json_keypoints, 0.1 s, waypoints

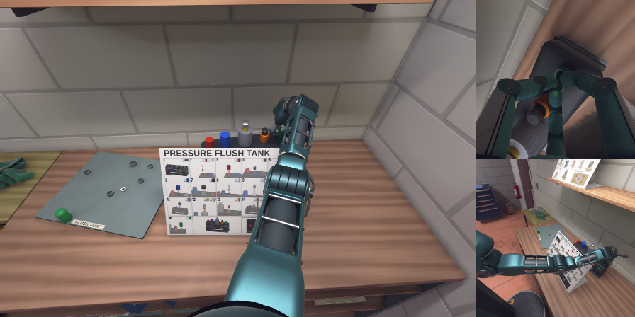R 788 -167 182, 37 5 -93, -92 -12 -37, 11, tips 0 -10 150, 14 8 152, -14 8 152. Base. Camera 112 0 691, 71 0 -70, 0 -100 0
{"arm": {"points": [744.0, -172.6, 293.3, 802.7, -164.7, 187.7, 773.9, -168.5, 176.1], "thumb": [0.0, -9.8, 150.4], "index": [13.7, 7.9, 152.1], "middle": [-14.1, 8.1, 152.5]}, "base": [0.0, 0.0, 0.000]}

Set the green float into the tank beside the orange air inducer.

{"arm": {"points": [750.4, -171.3, 278.7, 804.1, -164.3, 171.2, 785.7, -166.7, 163.7], "thumb": [0.0, -10.2, 150.5], "index": [8.3, 5.3, 149.5], "middle": [-7.4, 4.3, 149.4]}, "base": [0.6, 0.0, 0.000]}
